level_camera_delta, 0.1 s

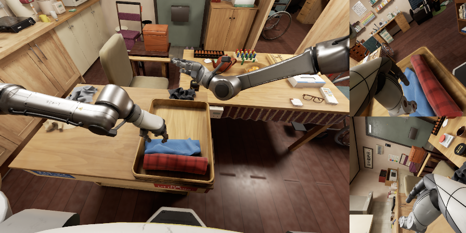R 3 303 537, -95 -24 20, 9 40 91, 21, tips 14 25 134, 16 77 135, 7 46 80, -11 43 71. L -74 500 284, 1 100 0, -100 1 2, 24, tips 14 -23 134, 17 -79 135, 7 -47 80, -11 -43 71. Base. Camera 638, 0 78 63, 100 0 0

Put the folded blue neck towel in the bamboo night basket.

R537497537457525540500t500499500i500500500m500500500r500500500 L500500500t500501500i500500500m500500499r500500500 B500500500
